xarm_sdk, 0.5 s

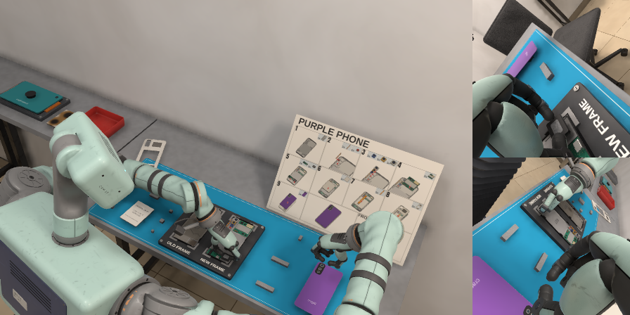R 508 -360 119, 0 0 -100, -13 99 0, 1, tips 15 29 91, 15 50 92, 6 36 62. L 419 -121 22, 6 -6 -100, -16 98 -7, 10, tips 15 -23 91, 15 -54 92, 5 -38 53. Base. Camera -193 -598 1053, 60 46 -66, 63 -77 4
right.set_servo_cartesian([508.3, -359.7, 119.0, -179.9, -0.3, -172.5])
right.set_gripper_position(12)
right.move_thumb(14.8, 29.3, 90.5)
right.move_index(15.2, 49.6, 91.8)
right.move_middle(5.6, 36.5, 61.9)
left.set_servo_cartesian([419.5, -121.2, 21.8, -175.8, 2.8, -170.4])
left.set_gripper_position(109)
left.move_thumb(14.5, -22.9, 90.8)
left.move_index(14.8, -53.9, 92.1)
left.move_middle(5.0, -37.8, 53.0)
base.move(0.0, 0.0, 0.0)

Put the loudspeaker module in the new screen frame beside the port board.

right.set_servo_cartesian([508.5, -359.7, 118.9, -180.0, -0.3, -172.5])
right.set_gripper_position(15)
right.move_thumb(14.0, 28.8, 90.6)
right.move_index(15.2, 49.5, 91.7)
right.move_middle(5.6, 36.6, 61.9)
left.set_servo_cartesian([419.7, -120.3, 15.1, -175.6, -0.6, -170.8])
left.set_gripper_position(0)
left.move_thumb(14.5, -27.7, 88.6)
left.move_index(15.2, -48.7, 89.8)
left.move_middle(4.9, -37.8, 52.9)
base.move(0.0, 0.1, 0.0)
